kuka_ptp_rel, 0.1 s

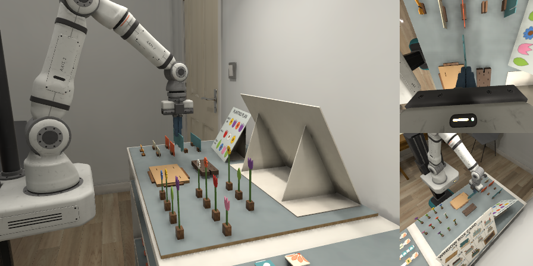R joints -10 12 118 0 50 -75, 484 76 130, 0 0 -100, 100 -8 0, 1. Torso joints 451. Camera 161 -956 359, 36 91 -21, 93 -37 -1

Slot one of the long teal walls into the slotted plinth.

PTP_REL {A1 3.42, A2 -1.35, A3 2.26, A4 -0.02, A5 -0.94, A6 -3.40}
GRIP(0.0)
